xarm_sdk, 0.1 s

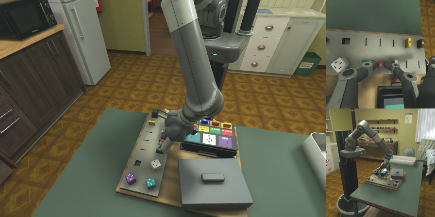R 575 68 56, 6 -45 -89, -95 -31 9, 16, tips 0 -21 175, 30 125 157, 0 18 178, -30 124 157. Base. Camera 898 282 580, -61 -41 -68, -54 84 -1
arm.set_servo_cartesian([574.5, 67.7, 56.2, 174.2, -26.3, -69.4])
arm.set_gripper_position(87)
arm.move_thumb(0.0, -20.7, 175.4)
arm.move_index(30.3, 125.0, 156.6)
arm.move_middle(0.0, 18.1, 178.4)
arm.move_ring(-30.3, 124.4, 157.3)
base.move(0.0, 0.0, 0.0)

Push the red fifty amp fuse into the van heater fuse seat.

arm.set_servo_cartesian([574.5, 67.7, 56.4, 174.1, -26.3, -69.9])
arm.set_gripper_position(32)
arm.move_thumb(0.0, -16.7, 176.4)
arm.move_index(30.3, 125.7, 156.3)
arm.move_middle(0.0, 12.1, 178.4)
arm.move_ring(-30.3, 125.2, 157.0)
